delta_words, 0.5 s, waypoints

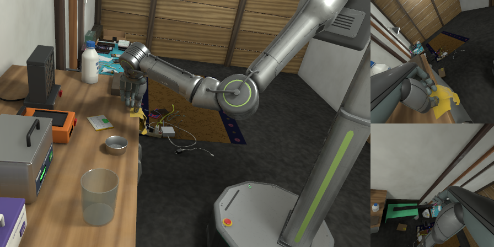R 53 -360 1466, 0 100 0, -87 0 50, 114, tips 18 -13 147, 25 124 148, 5 125 149, -15 125 145, -33 123 122. L -84 547 1024, 0 100 0, 9 0 -100, 13, tips 18 -40 148, 25 -71 149, 4 -71 149, -15 -72 145, -32 -75 130. Camera 1365, 8 50 86, 99 -17 0

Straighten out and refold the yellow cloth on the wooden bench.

R right 0t500500500 L left 1 down 4 away 5 ccw 15 open 1t500500500i500498500m501498501r500500500l500500500
